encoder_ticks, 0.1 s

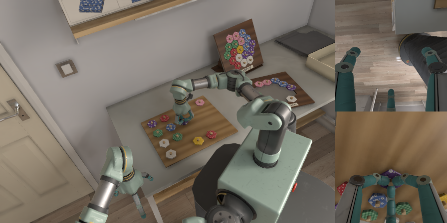R joints 79 42 -79 94 -137 116 42, 528 -244 817, 0 0 -100, -87 49 0, 9, tips 0 -13 132, 10 6 132, -11 6 132. L joints 96 56 -75 127 -122 131 -64, 375 253 959, 0 0 -100, 0 -100 0, 142, tips 0 82 147, 71 -41 147, -71 -41 147. Torso joints 263. Base. Camera -57 435 1781, 51 -50 -70, -78 -61 -14
2946,2528,1154,3122,491,3368,2524,9,0,-13,132,10,6,132,-11,6,132,3145,2681,1198,3493,659,3536,1322,142,0,82,147,71,-41,147,-71,-41,147,263,0,0,2048

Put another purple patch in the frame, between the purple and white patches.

2947,2528,1154,3122,491,3369,2524,0,0,-5,127,1,0,125,-1,1,125,3145,2681,1198,3493,659,3536,1322,142,0,82,147,71,-41,147,-71,-41,147,263,0,0,2048
